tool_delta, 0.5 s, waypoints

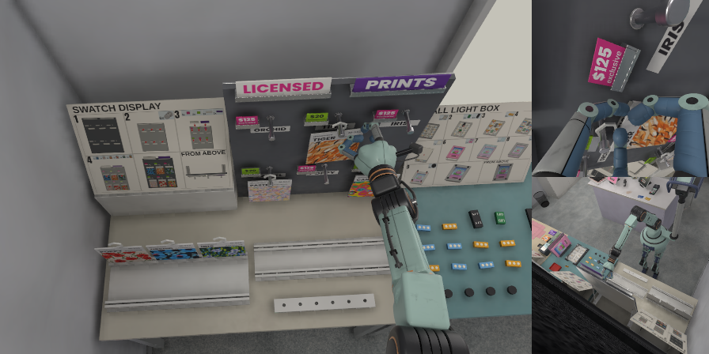R 241 937 561, -10 27 96, -15 95 -29, 14, tips 0 6 135, 17 10 108, -16 10 107. Base. Camera 1425, 0 91 41, 100 0 0

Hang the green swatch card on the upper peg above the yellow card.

R470546418498499503501t500502498i500501500m500500500 B500500500
